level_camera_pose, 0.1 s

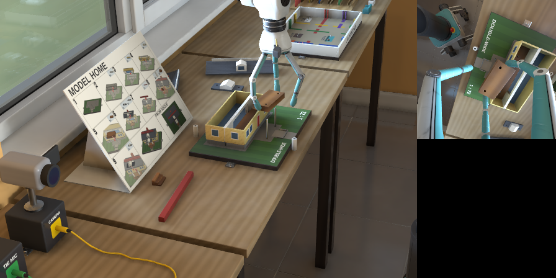R 154 830 1704, 4 100 -2, -85 4 52, 98, tips 0 -45 199, 54 28 200, -54 28 200. Base. Camera 1750, -2 48 87, 100 4 0
R538707676504600498415504552098t500500500i500500500m500500500 B500500500

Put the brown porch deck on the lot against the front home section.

R539710676505600498408505539083i487498500m513498500
